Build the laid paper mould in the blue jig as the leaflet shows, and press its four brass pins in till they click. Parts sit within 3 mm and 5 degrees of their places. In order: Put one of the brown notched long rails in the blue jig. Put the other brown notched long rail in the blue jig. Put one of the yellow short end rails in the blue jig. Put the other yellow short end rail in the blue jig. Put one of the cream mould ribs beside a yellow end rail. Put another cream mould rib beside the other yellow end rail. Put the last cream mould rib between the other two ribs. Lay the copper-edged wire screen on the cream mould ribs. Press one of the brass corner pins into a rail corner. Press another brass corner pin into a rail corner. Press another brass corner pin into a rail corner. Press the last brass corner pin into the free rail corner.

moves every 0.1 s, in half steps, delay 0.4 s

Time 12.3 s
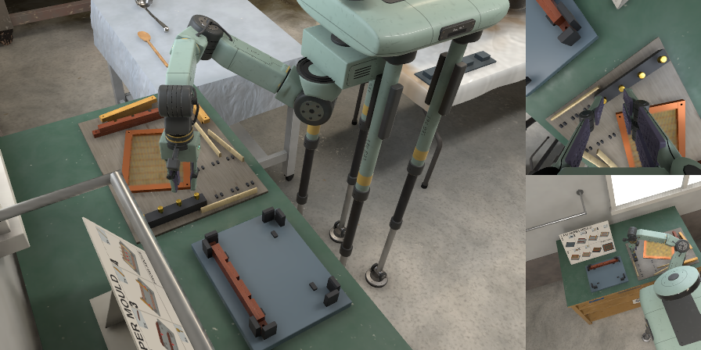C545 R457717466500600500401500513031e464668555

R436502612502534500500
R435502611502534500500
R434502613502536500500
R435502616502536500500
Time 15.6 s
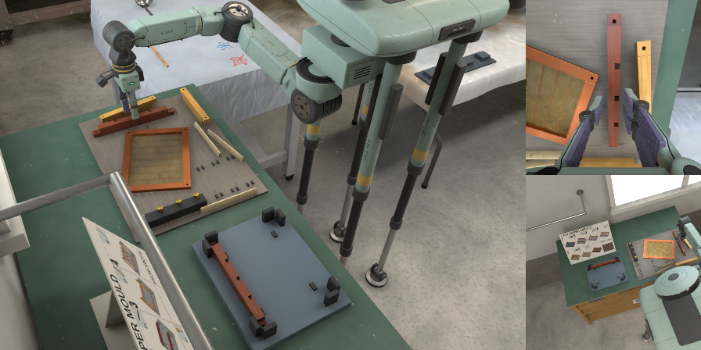C545 R408731552500600500450500586031e484679599

R502504500
R500504500
hold
hold
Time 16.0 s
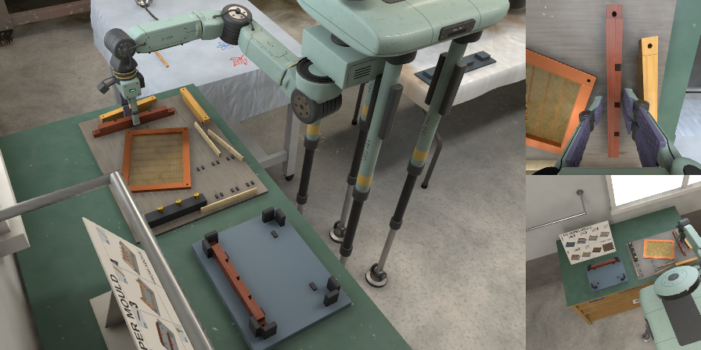C545 R408736552500600500450500586031e484682599

R500500500
hold
hold
hold
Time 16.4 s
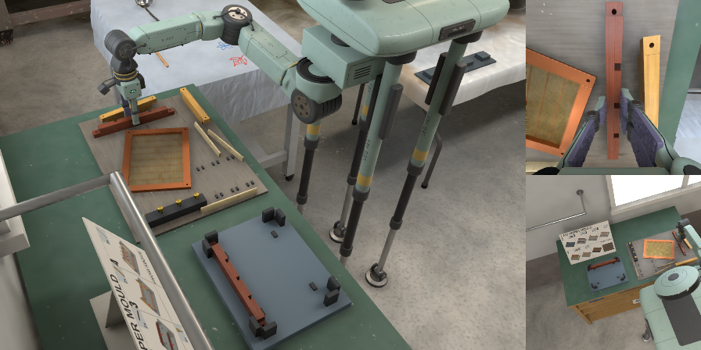C545 R408736552500600500449500586020e484682599

R500482500
R500462500
R500438500
R503424497
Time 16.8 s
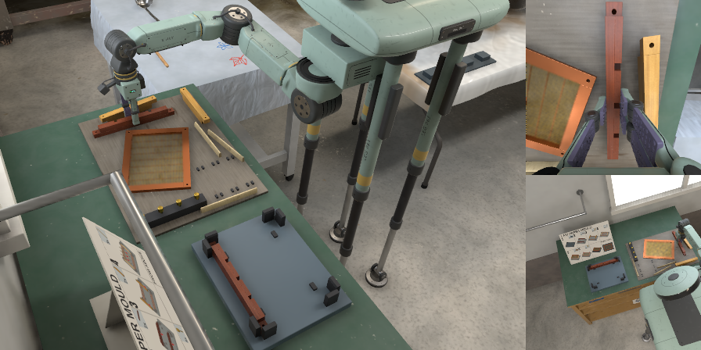C545 R408736552500600500449500586019e484682600

R512424486500496500500
R525438473500490500500
R546462450500482500500
R565484430500476500500
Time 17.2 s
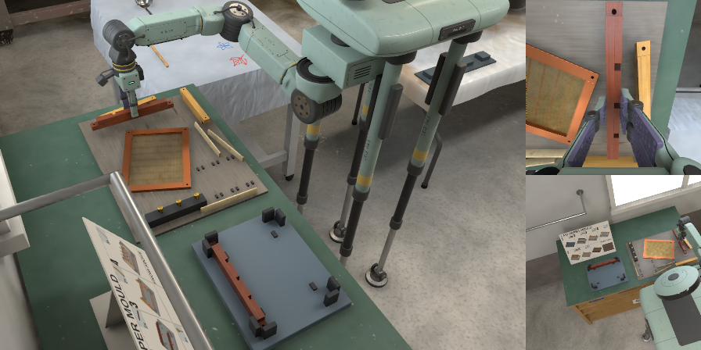C545 R408727552500600500449500586019e485678598

R581496415500470500500
R587498409500468498500
R588500407500466498500
R589500403499466498500
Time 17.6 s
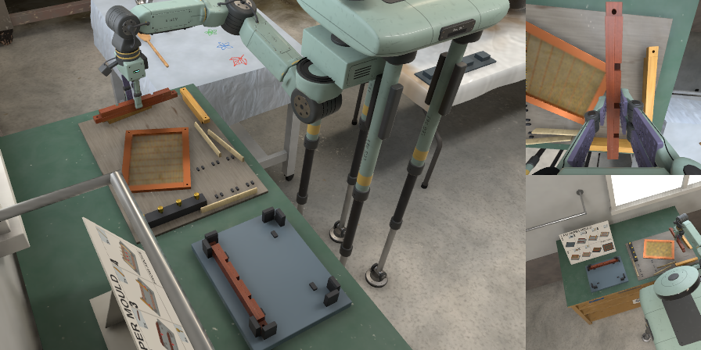C545 R416716544500600500441500581019e486672597

R591500403499466498500
R590500407499466498500
R590500405498466500500
R591500403498466500500
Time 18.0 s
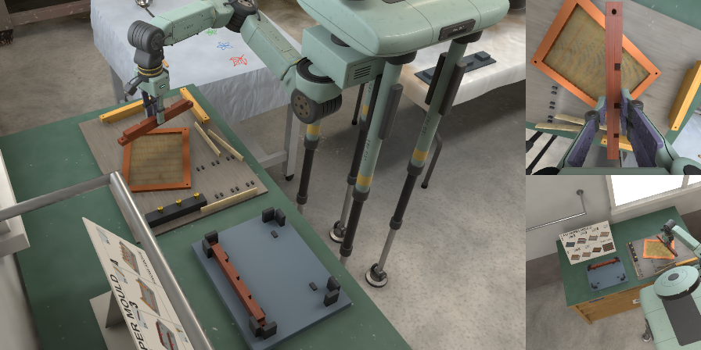C545 R435716524499600501423499564019e487669597

R588500405499468498500e457494442
R589500403499466498500e440518429
R589500403499466498500e438520418
R591502403500466498500e449500407
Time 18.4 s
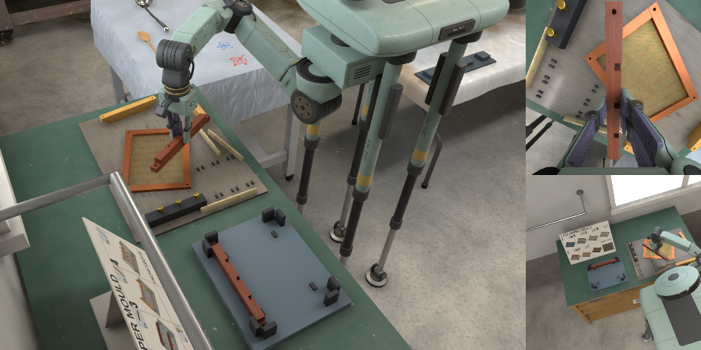C545 R454715504499600501410499543019e483667590

R590500405500466500500e456496398
R593500404498466500500e453512385
R588500405498468500500e465506380
R586500406499468498500
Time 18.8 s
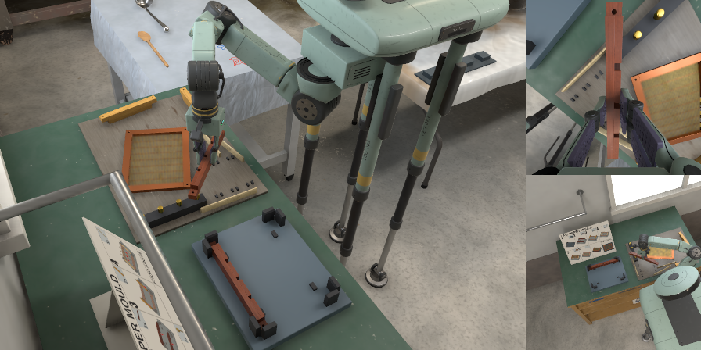C545 R473716484500600501402500519019e472668575

R590500405499466498500e489498371
R588500407498466500500e492520362
R591500403498466500500e505518359
R586500406498468500500
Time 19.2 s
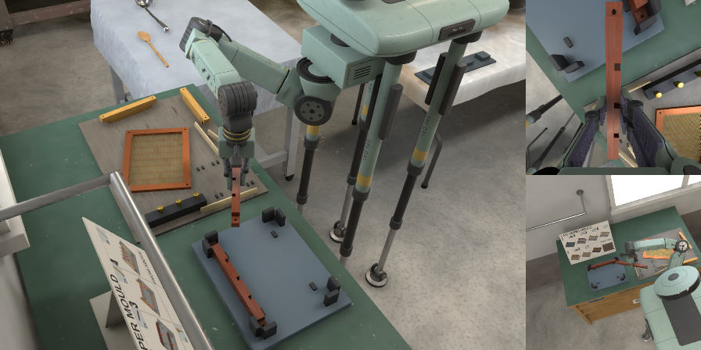C545 R493716463499600501400500494019e463668551

R585502410498468500500
R579508417498470500500
R560514433498476500500
R540516455498484500500
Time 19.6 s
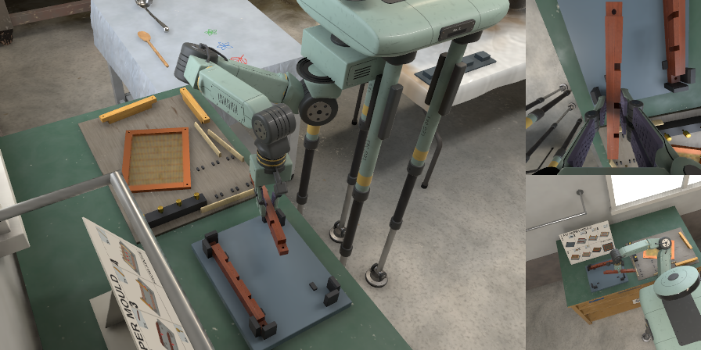C545 R513716443500600501405500469019e463669521

R519516476
R506516491498498500500
R499512498
hold
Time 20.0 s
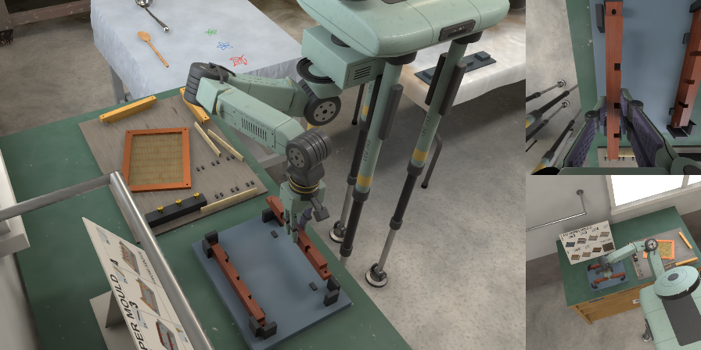C545 R528718428500600501413500451019e471669498

hold
R500500500
hold
hold
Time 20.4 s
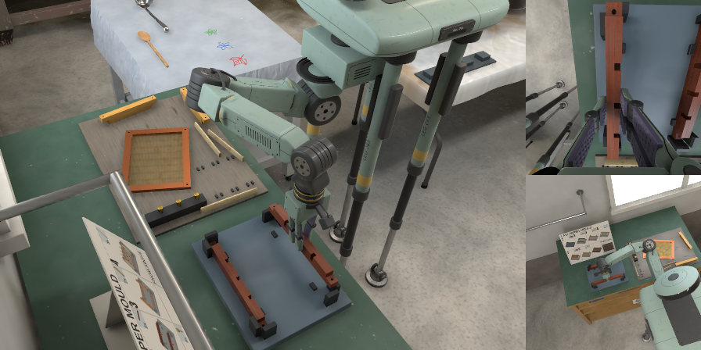C545 R530721425500600500414500449019e472670494

R500514500
R500528500500502500500
R500534500
R500532502
R500530502
R502526500
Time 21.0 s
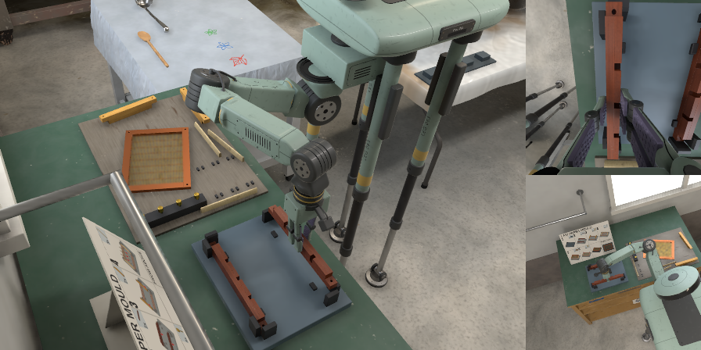C545 R530722425500600500414500449019e472671494

R502520500
R502516500
R502510500
R502506500
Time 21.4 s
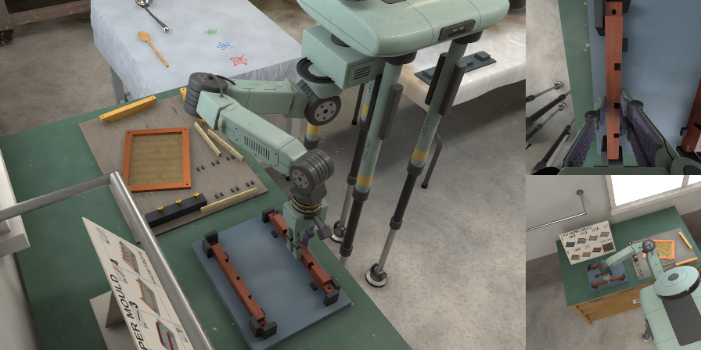C545 R530730426500600500414500449019e471674494

hold
hold
R502504500500500500514
R502504500500500500511
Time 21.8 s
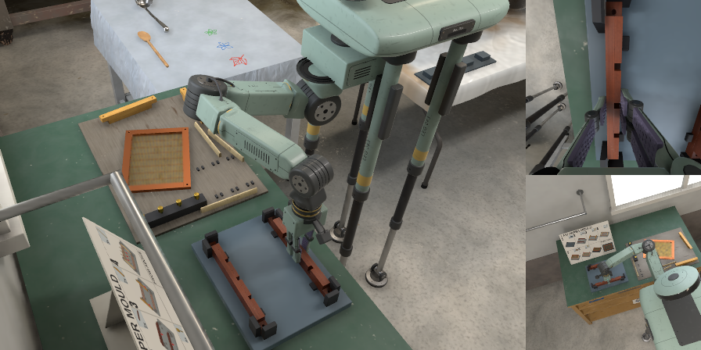C545 R530733426500600500414500449019e471675494

hold
hold
hold
hold
R500490500
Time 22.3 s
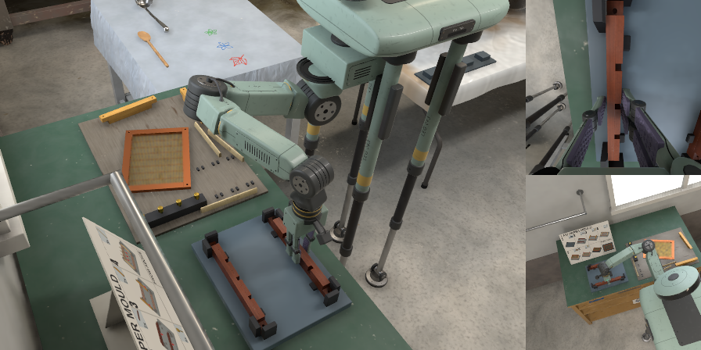C545 R530733426500600500414500449025e471675493

R500474500
R498454501
R497438503
R491440518
R480460538
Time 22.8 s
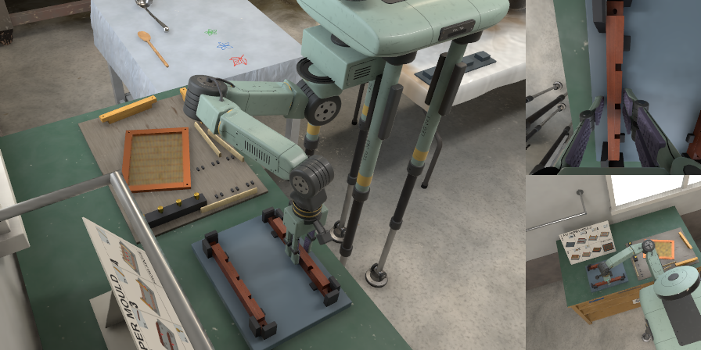C545 R530733426500600500414500449030e471675493

R465478565
R451492595e457510594
R441498611e454520614
R437500618e459526630
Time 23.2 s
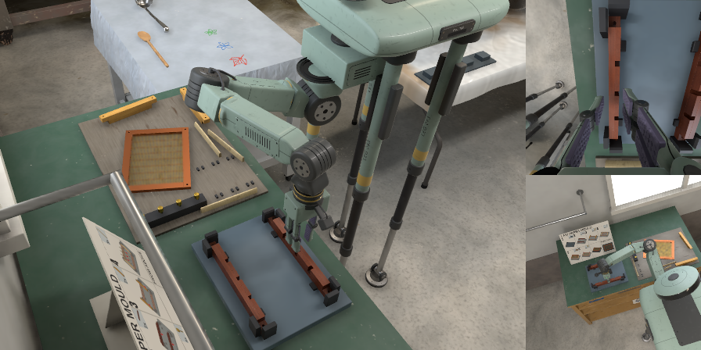C545 R529721427500600500414500449030e472670496

R435502624
R435502626
R438500621e500522653
R435500624e522512666
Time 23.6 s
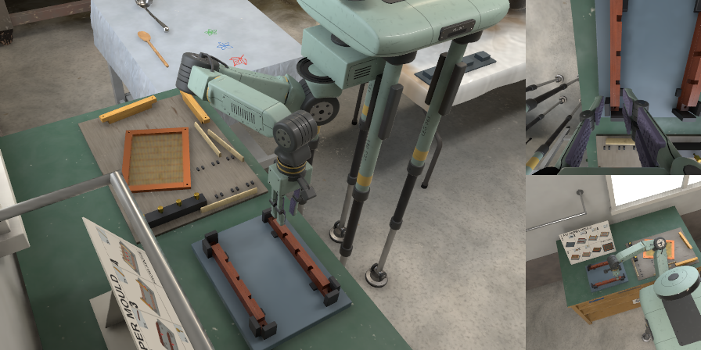C545 R519718445500600499414499449030e463671515

R435500626e546504675
R435502624e571496675
R438502622e592492664
R438500622e605498648
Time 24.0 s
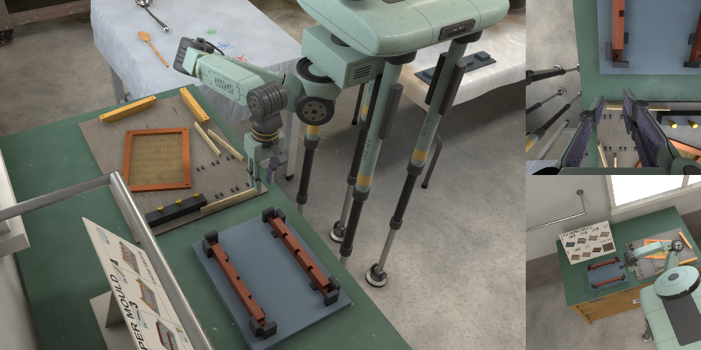C545 R505718471500600499414499449030e459677547

R436500622e623490632
R435500624e634486615
R438498622e622500589
R434500623e617498569
